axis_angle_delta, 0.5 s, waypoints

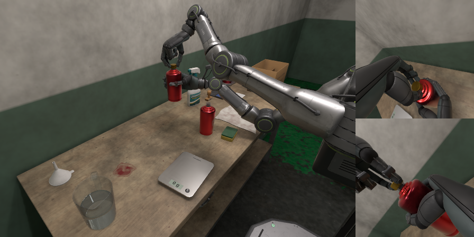R 849 83 287, 32 95 0, 95 -32 -1, 46, tips 18 20 146, 25 89 148, 4 78 149, -15 82 144, -33 97 129. L 845 53 375, 0 0 -100, -63 -78 0, 26, tips 19 -30 148, 28 -73 150, 8 -74 149, -12 -51 66, -26 -50 61. Camera 163 801 677, 56 -64 -53, -76 -65 0

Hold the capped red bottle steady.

right position: -0.9 0.2 0.0; rotation: 0.00 -0.02 1.00 17.3; gripper: 3.2; thumb: -0.1 1.9 -0.2; index: 0.0 -1.1 -0.1; middle: 0.1 -1.1 -0.5; ring: 0.0 -0.4 -0.1; little: 0.0 -0.3 0.0
left position: -0.2 0.1 -0.1; rotation: -0.01 0.01 -1.00 47.7; gripper: 4.1; thumb: -0.1 0.8 0.0; index: 0.0 -1.2 0.0; middle: 0.0 -1.1 0.0; ring: 0.0 0.4 0.4; little: 0.1 0.3 0.4
